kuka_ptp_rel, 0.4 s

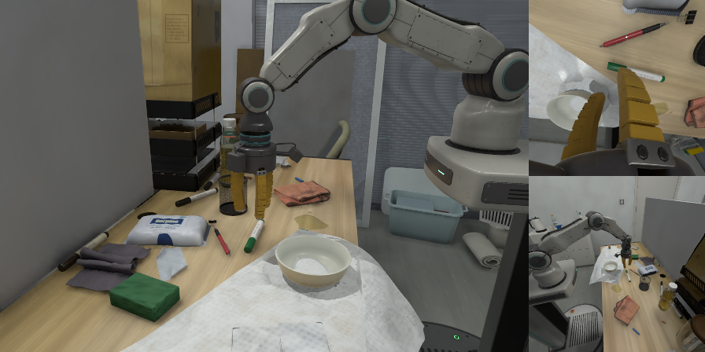R joints -18 64 70 45 -8, 566 163 96, 0 0 -100, 43 -90 0, 41. Torso joints 538. Camera 462 888 425, 11 -94 -32, -99 -12 2

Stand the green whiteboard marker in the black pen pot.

PTP_REL {A1 -0.14, A2 8.36, A3 -4.51, A4 -3.70, A5 0.13}
GRIP(40.1)
